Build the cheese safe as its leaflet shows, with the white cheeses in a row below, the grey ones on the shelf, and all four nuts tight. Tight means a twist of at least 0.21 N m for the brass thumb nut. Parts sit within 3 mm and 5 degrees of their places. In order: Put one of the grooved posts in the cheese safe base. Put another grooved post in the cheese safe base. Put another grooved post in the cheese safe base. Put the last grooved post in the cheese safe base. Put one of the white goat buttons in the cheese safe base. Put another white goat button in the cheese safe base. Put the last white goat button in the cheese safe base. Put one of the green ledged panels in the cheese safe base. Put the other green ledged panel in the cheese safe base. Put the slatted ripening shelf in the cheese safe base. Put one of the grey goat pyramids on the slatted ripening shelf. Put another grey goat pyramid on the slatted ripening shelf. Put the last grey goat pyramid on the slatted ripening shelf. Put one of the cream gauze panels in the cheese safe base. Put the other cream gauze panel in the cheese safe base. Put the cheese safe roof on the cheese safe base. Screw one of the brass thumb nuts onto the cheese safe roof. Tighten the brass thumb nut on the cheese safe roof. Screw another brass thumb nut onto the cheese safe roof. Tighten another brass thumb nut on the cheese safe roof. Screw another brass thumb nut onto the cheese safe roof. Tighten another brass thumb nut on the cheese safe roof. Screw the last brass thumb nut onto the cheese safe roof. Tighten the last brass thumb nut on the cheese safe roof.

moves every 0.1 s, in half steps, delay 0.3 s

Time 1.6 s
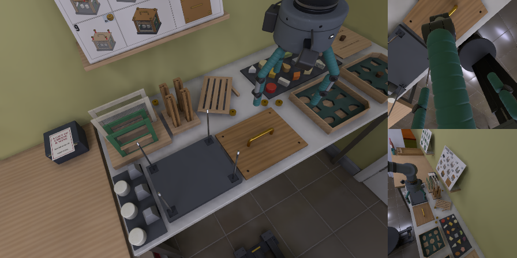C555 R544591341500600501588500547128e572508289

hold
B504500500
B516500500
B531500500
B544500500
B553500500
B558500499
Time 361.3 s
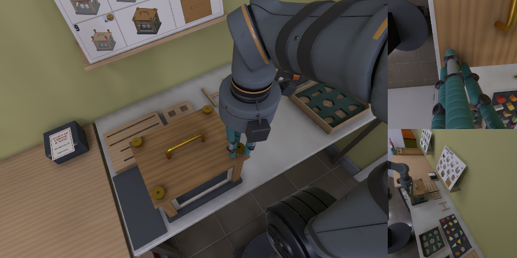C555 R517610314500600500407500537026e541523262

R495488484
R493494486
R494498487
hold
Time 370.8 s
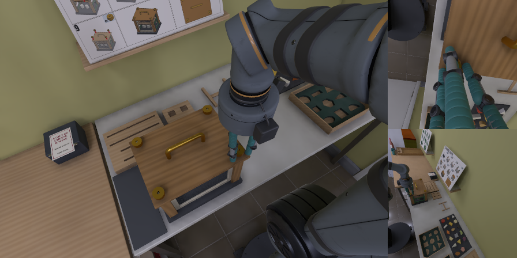C555 R517612314500600500401500510035e541523263

R500500500500534500500
R500500500500554500500
R499500498500576500500
R499500498500594500500
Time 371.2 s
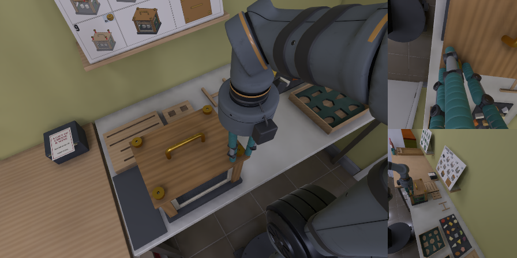C555 R517612314500600500401500516031e541523262

R499500498500602500500
R499500498499604498500
R497500499499604498500
R497500499500604500500
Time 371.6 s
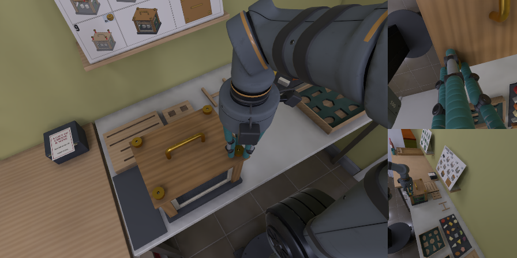C555 R518612314500600500423500564026e540522262

R497500499500604500500
R497500499499604498500
R497500499499604498500
R497500499502604499500
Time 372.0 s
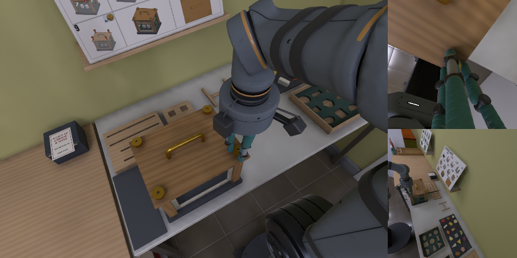C555 R518612314500600500490500600026e538522261

R497500499502604499500
R497500499500602500500
R496500501500604500500
R496500501500604500500
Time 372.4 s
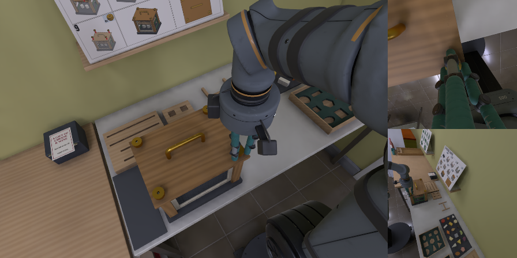C555 R518612314500600500563500578026e537522261

R496500501500604500500
R496500501499604498500
R496500501499604498500
R497500499502604499500
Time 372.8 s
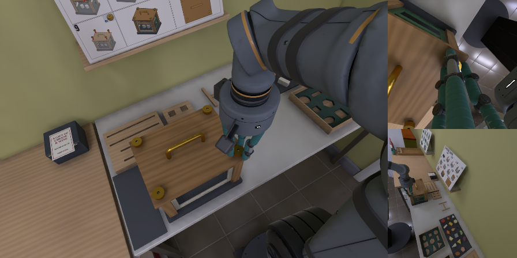C555 R518612314500600500599500512026e536522260

R497500499502604499500
R498500501502604499500
R498500501500604500500
R498500501499604498500
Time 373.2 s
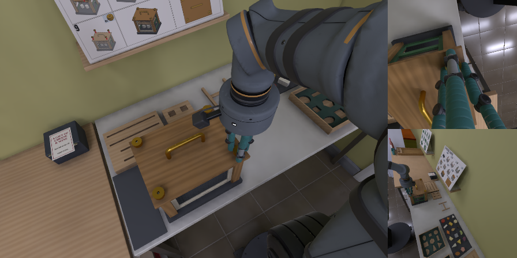C555 R518612314500600500579500439026e535522260

R498500501501604497500
R497500499501604497500
R497500499499604498500
R497500499500604500500
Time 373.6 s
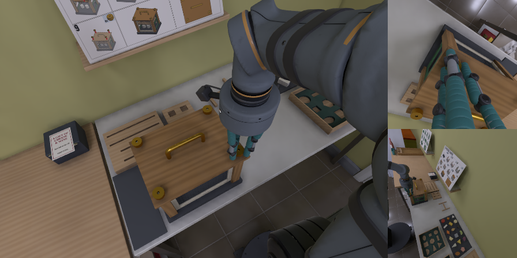C555 R518612314500600500513500401026e535522260

R497500499499604498500
R497500499499604498500
R499500498501604497500
R499500498499598498500
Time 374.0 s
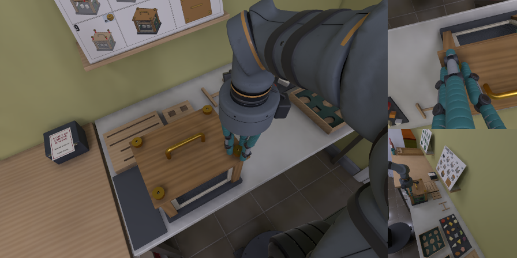C555 R518613314500600500440500420026e535523260

R499500498500560500500
R499500498500522500500
hold
hold
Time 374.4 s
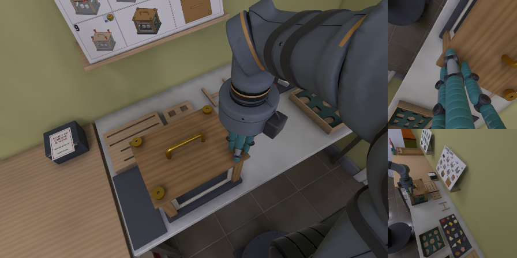C555 R518613314500600500401500483026e534523260

R499500498500498500514
R499500498500498500509
hold
hold
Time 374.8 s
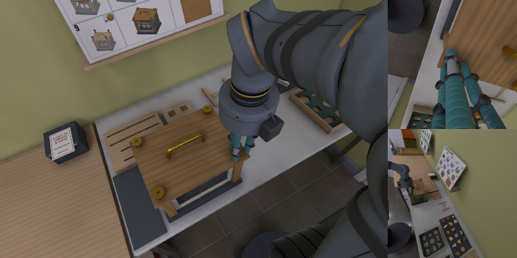C555 R518613314500600500400500493026e534523260

R500500500500492500500
R500500500500452500500
R500500500500408500500
R500500500498388501500
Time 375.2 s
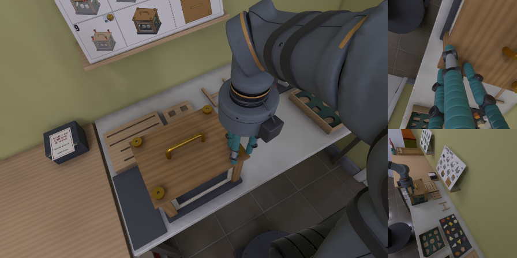C555 R517613314500600500400500492040e534523260

R500500500498384501500e496504501
R501500502498382501500
R501500497501382502500
R500500500501382502500
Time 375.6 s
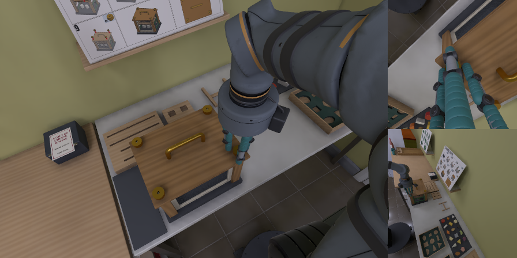C555 R517613314500600500420500441035e535523260

R501500502500384500500
R499500503500384500500
R500500500498382501500
R500500500498384501500
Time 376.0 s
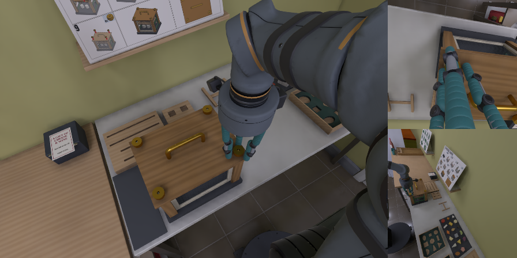C555 R517613314500600500495500400035e534523260

R500500500499384503500
R500500500499384503500
R500500500498384501500
R500500500498384501500
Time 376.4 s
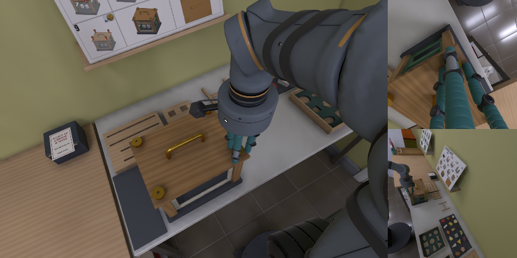C555 R517612314501600500573499432035e535523260

R500500500498382501500e497500499
R500500500501382502500
R501500497501384502500
R501500502500384500500
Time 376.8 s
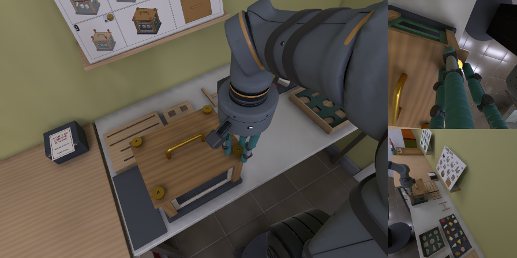C555 R517612314500600500599500512035e536522261

R501500502498384501500
R500500500498382501500
R499500498500382500500
R500500500500384500500
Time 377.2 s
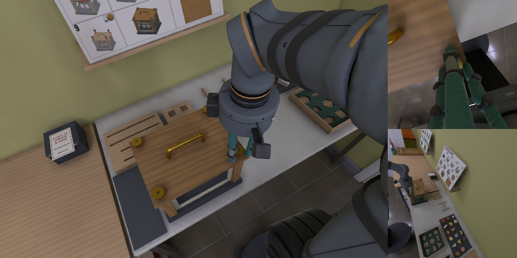C555 R517612314500600500555500584035e536522260

R501500502498384501500
R501500502498384501500e503500505
R500500500498384501500
R499500498500384500500
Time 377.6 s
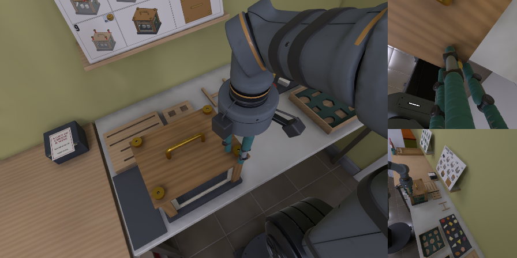C555 R517612314500600500470500595035e538522261

R500500500501390502500
R501500502498432501500
R501500502500476500500
R500500500500496500500
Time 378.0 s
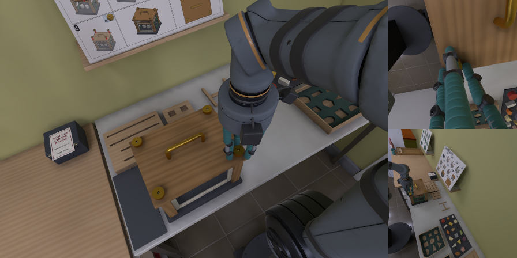C555 R517612314500600500408500539035e540523262

hold
hold
R500500500500508500466
R500500500500518500500
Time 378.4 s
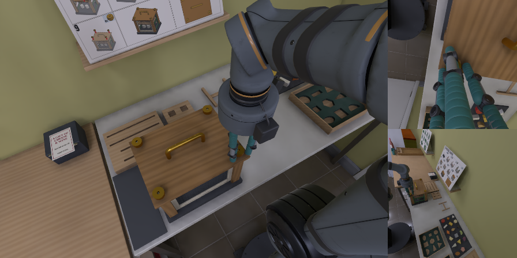C555 R517612314500600500400500509035e541523263

R500500500500534500500
R499500498500552500500
R497500499500576500500
R497500499500596500500
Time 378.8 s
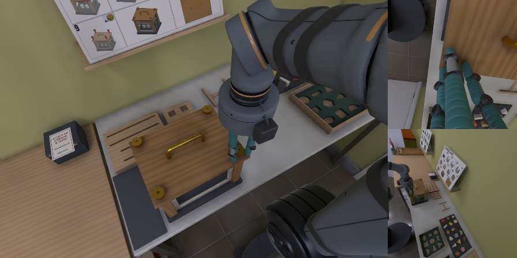C555 R517612314500600500401500515029e541523263

R497500499502604499500
R497500499501606497500
R497500499499604498500
R497500499500604500500
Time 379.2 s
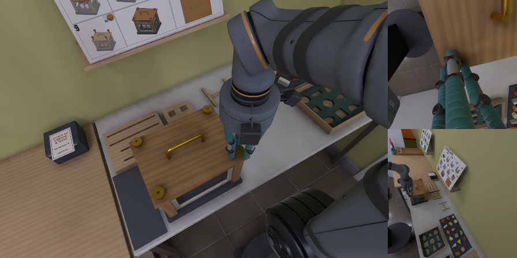C555 R518612314500600500422500563026e540523262

R497500499500604500500
R497500499500604500500
R497500499502604499500
R497500499501604497500
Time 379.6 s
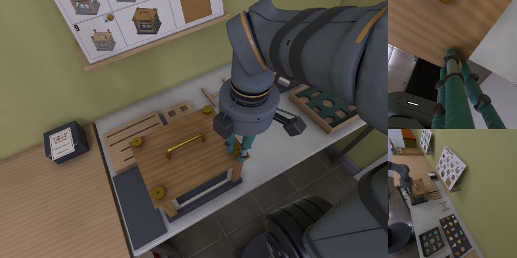C555 R518613314500600500489500599026e538522261

R498500501499604498500
R498500501500606500500
R498500501500606500500
R498500501502604499500
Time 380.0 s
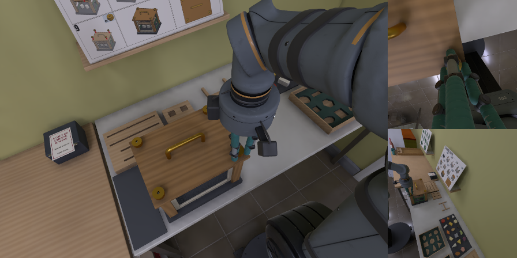C555 R518613314500600500562500578026e537522261

R497500499502602499500
R497500499501604497500
R497500499499604498500
R497500499500604500500
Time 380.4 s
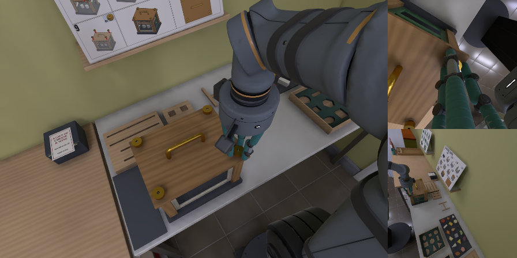C555 R517613314500600500599500512026e536522261

R499500498502604499500
R499500498502604499500
R499500498502604499500
R497500499499604498500
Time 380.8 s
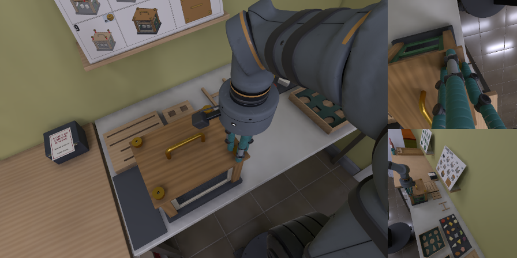C555 R517613314500600500579500439026e535523261

R497500499499606498500
R497500499499604498500
R497500499500604500500
R497500499502604499500
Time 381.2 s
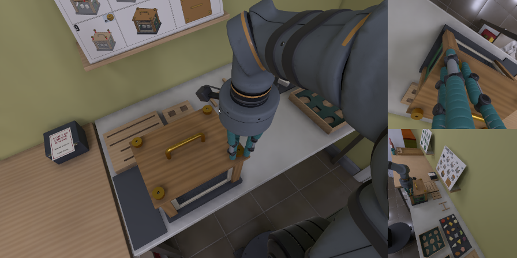C555 R518613314500600500513500401026e535523260

R496500498501604497500
R496500498499604498500
R496500498500606500500
R496500498500598500500
